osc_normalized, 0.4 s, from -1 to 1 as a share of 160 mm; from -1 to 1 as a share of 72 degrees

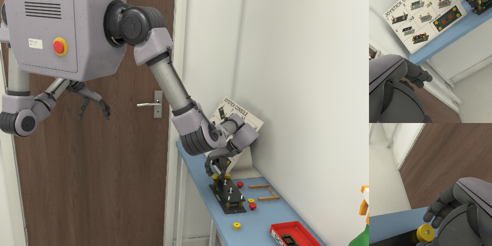R 378 -373 864, 1 -1 -100, 17 99 0, 30, tips 15 24 124, 22 69 125, 5 69 125, -11 40 66, -27 38 59. L 321 189 1019, 0 0 -100, -70 72 0, 96, tips 15 12 123, 26 -105 124, 5 -106 125, -16 -106 122, -40 -102 103. Base. Camera -721 -684 1484, 87 37 -34, 41 -91 6

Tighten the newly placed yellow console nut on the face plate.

[-0.001, -0.001, 0.004, 0.003, 0.003, 0.024, 0.38, 0.000, 0.000, 0.000, 0.000, 0.000, 0.000, 0.000, 0.000, 0.000, 0.000, 0.000, 0.000, 0.000, 0.000, 0.000, 0.000, 0.000, 0.000, 0.000, 0.000, 0.000, -1.00, 0.000, 0.000, 0.000, 0.000, 0.000, 0.000, 0.000, 0.000, 0.000, 0.000, 0.000, 0.000, 0.000, 0.000, 0.000, 0.000, 0.000, 0.000]
